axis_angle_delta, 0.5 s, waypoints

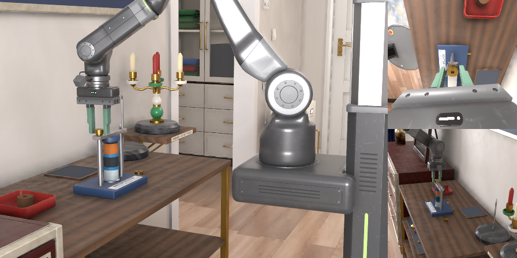R 591 92 187, -1 0 -100, 100 10 -1, 34. Base. Camera -297 1435 476, 40 -90 -18, -91 -41 0

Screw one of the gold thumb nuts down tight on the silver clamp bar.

position: 0.0 0.0 0.0; rotation: 0.00 0.00 1.00 63.3
base: 0.0 0.0 0.0
